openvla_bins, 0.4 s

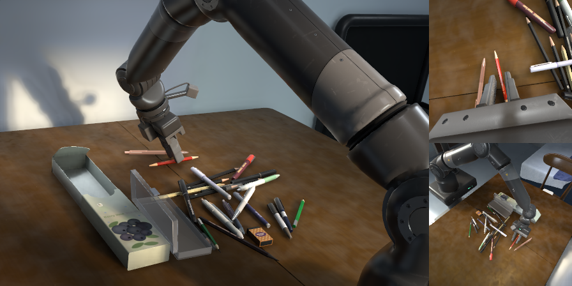R -90 25 1325, 29 74 61, 58 37 -72, 21. Camera 1310, 12 -92 -38

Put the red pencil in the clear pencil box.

129 131 130 128 129 128 45
